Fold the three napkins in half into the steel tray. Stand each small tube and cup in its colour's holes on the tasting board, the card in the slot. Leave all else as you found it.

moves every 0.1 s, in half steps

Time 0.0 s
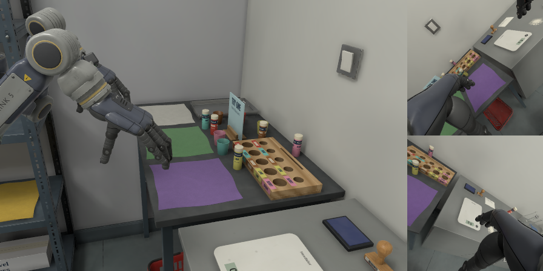C526 R472575388500600500600500506096t515488623i521606624m504606625r487607622l472604602e390576379 L439575450500600500400500493096t515512623i521394624m504394625r487393622l472396602e376583480

R497498497t500501500i500499500m500499500r500499500 L497498497
R499504474t500509501i500491501m500491500r500491500l500493504
R503514441503498500500t500512501i500487501m500488500r500488500l500491505
R503522419506496501500t500515501i500487501m500488500r500488500l501491504
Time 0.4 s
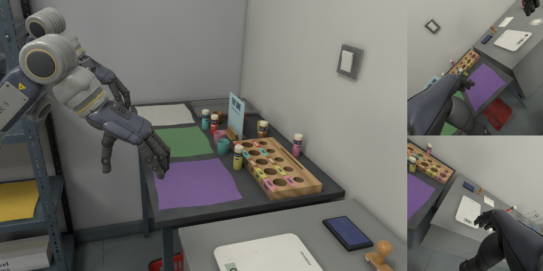C526 R473577380500600501600500508081t515498624i521594625m504596625r488596622l472597606e391578378 L439575450500600499400500493096t515512623i521394624m504394625r487393622l472396602e376583480

R502522412t500513500i500488500m500488500r500488500l501490504
R504522411503498500500t500505500i500498500m500499500r500494500l500495502e517510496
R504520414504498499500t501519499i500490500m500494500r500494500l500494501e519504497
R505520415504498499500t500504500i500499500m500499500
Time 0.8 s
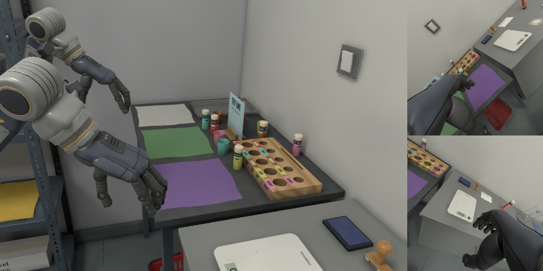C526 R474582361500600505600500509056t515515624i521583626m504588625r488586622l473587610e395580377 L439575450500600499400500494096t515512623i521394624m504394625r487393622l472396602e376583480

R504522414503496500500t501518498i500490499m500493499
R504522414504496502500t499493500i500502500m500497500l499503499
R504522414l499504499
R504520414503498500500i500504500e549474503
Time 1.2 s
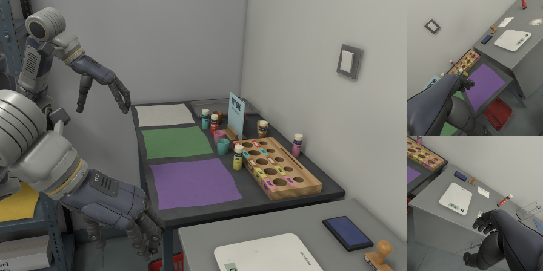C526 R475587342499600507599500512057t515512624i521584626m504584625r488585622l473585610e405581376 L439575450500600499400500493096t515512623i521394624m504394625r487393622l472396602e376583480

R504520414503498500500t500496500l499502499e554458505
R502520415504498499500l499502499e564450499
R504522414503496500500e576454488
R504522414503496500500l500502499e584450479
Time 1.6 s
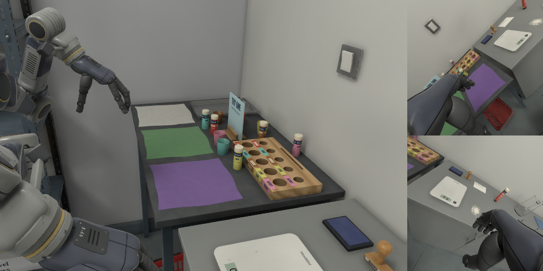C526 R476592324499599510599500514060t515510624i521584625m504584625r488585622l473584611e420571375 L439575450500600499400500493096t515512623i521394624m504394625r487393622l472396602e376583480

R504522414503498500500l500504499e587448469
R502516436503498500500e567462471
R500506472e530480486
hold
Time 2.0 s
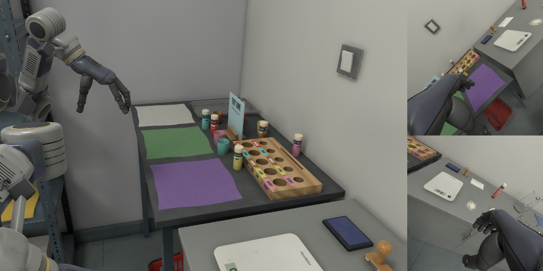C526 R477595314498599512599500515060t515510624i521584625m504584625r488585622l473588610e434563370 L439575450500600500400500494096t515512623i521394624m504394625r487393622l472396602e375583480

Rl499502499
hold
Rl499501499
R499500496l500501499
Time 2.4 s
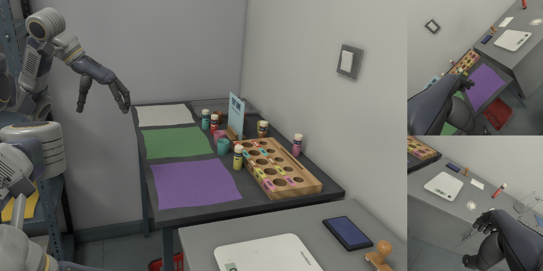C526 R477595314498599512599500515060t515510624i521584625m504584625r488585622l473585610e433563370 L439575450500600499400500493096t515512623i521394624m504394625r487393622l472396602e376583480

R498500494
Rl500502499
Rl499503499
hold
R497500497
hold
L499500498
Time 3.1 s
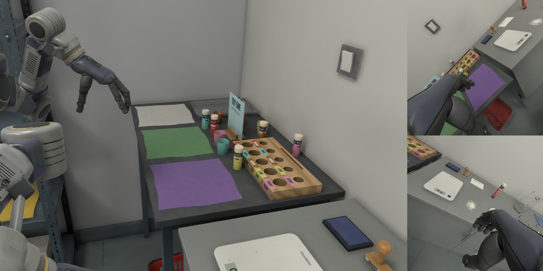C526 R477595314498599512599500515060t515510624i521584625m504584625r488585622l473584611e434563370 L439575450500600499400500493096t515512623i521394624m504394625r487393622l472396602e376583480

L497504500498498501500
L494508499497498503500
L493514501497496505500
L493518501497494505500e485506494
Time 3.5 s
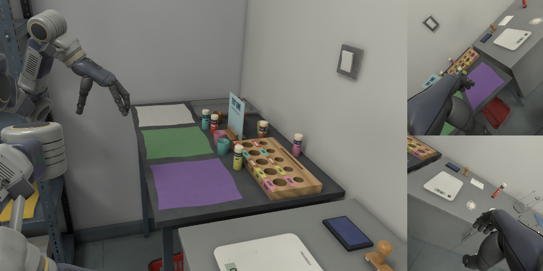C526 R477595314498599512599500515060t515510624i521584625m504584625r488585622l473584611e434563370 L438577451497600498400497492096t515512623i521394624m504394625r487393622l472396602e375585479

L491522502495494507500e480508491
L488528502492494509500e480512488
L487532500491492511500e478514487
L486536499492490512500e477516485
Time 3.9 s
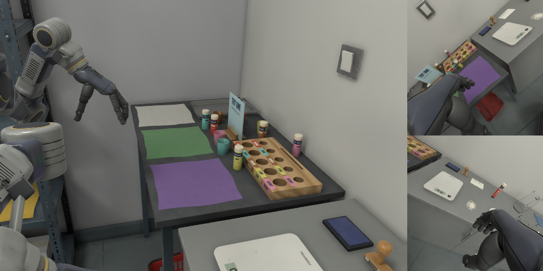C526 R477595314498599512599500515060t515510624i521584625m504584625r488585622l473584611e434563370 L436583451491599492401490487096t515512623i521394624m504394625r487393622l472396602e370587477

L485540497490490513500e475516482
L483544496487490513500e472520479
L481548495487488513500e470522476
L477552491486488514500e470522470
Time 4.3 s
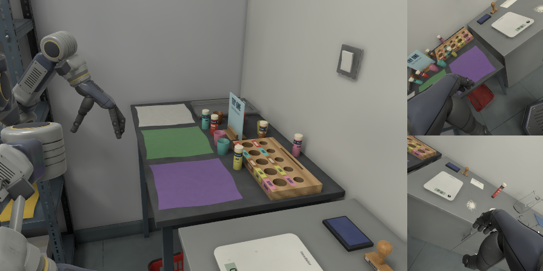C526 R477595314498599512599500515060t515510624i521584625m504584625r488585622l473584611e434563370 L432593450482597482404478480096t515512623i521394624m504394625r487393622l472396602e363592472

L477552485484490516500e469522469
L476554481483490517500e470522467
L475556476483488517500e472526463
L476558471482488515500e474526459
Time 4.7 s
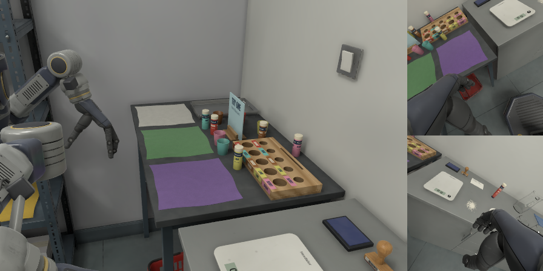C526 R477595314498599512599500515060t515510624i521584625m504584625r488585622l473584611e434563370 L427605446472590467410463476096t515512623i521394624m504394625r487393622l472396602e357597464

L476556462480490514500e474526456
L478554455480492514500e477526454
L479552450480492514500e480526451
L482550444479492512500e483528449
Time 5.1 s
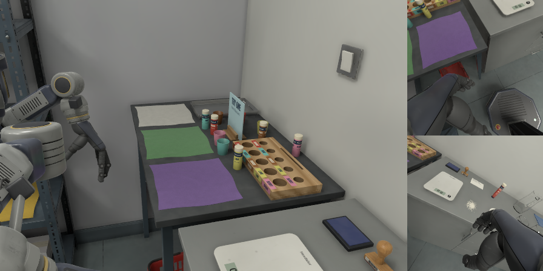C526 R477595314498599512599500515060t515510624i521584625m504584625r488585622l473584611e434563370 L422618436465580451417450477096t515512623i521394624m504394625r487393622l472396602e351603454

L487546438478492511500e488528448
L493540433476494509500e494528445
L498534429478496508500e498526444
L503528425480498507500e504526445
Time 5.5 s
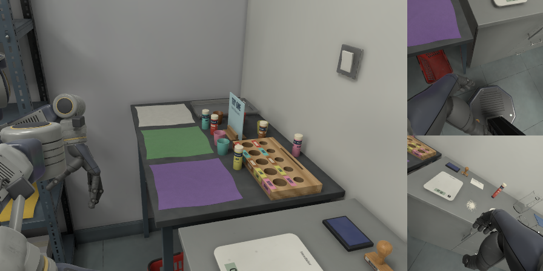C526 R477595314498599512599500515060t515510624i521584625m504584625r488585622l473584611e434563370 L421627421462567436422440483096t515512623i521394624m504394625r487393622l472396602e349610441

L507520421480498504500e508528444
L514514420480498501500e514528444
L521506420482500497500e519526445
L526498421483502496500e526524447
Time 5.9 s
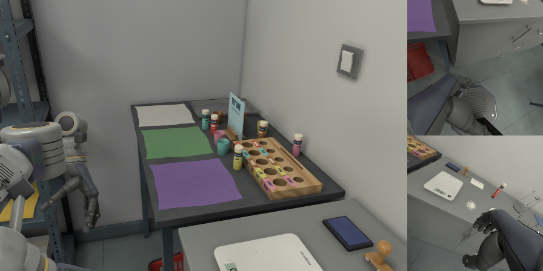C526 R477595313498599512599500515060t515510624i521584625m504584625r488585622l473584611e433563370 L424630404462556427423437492096t515512623i521394624m504394625r487393622l472396602e352615429

L530492423484502493500e531524450
L535486426487504490500e535522455
L539480431488504489500e542520460
L541476434490504488500e544518466
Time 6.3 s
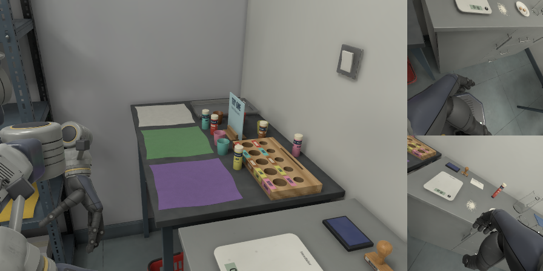C526 R477595313498599512599500515060t515510624i521584625m504584625r488585622l473584611e433563370 L432627387463550422419442501096t515512623i521394624m504394625r487393622l472396602e360620419

L544472440494504487500e548518470
L545468447497504484500e550514476
L542466454500504482500e553512482
L542464460502506480500e554510489
